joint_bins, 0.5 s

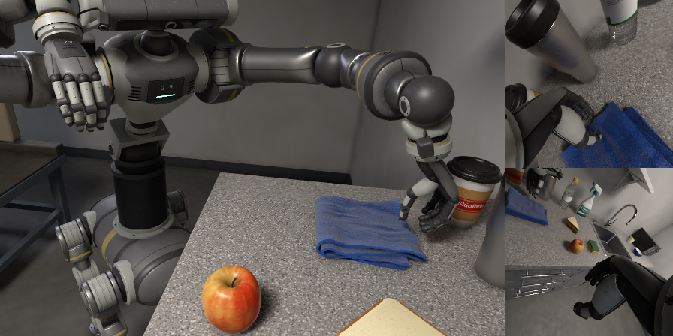R joints 152 76 -78 142 -85 95 -114, 487 -231 1113, 0 0 -100, 100 0 0, 40, tips 13 13 104, 18 66 105, 3 66 105, -10 66 102, -23 68 92. L joints 129 22 -100 53 85 -85 73, 823 174 964, -26 -25 -93, -68 -63 36, 28, tips 13 -19 104, 18 -60 105, 3 -60 105, -11 -60 102, -23 -62 92. Torso joints 139. Camera 1056 -369 1300, -70 56 -44, 61 79 4

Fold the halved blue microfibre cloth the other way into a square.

128 128 128 128 128 128 128 128 128 128 128 128 128 128 128 128 128 128 128 128 128 128 128 119 129 128 130 123 136 132 106 128 129 128 128 126 128 128 126 128 128 127 128 128 126 128 128
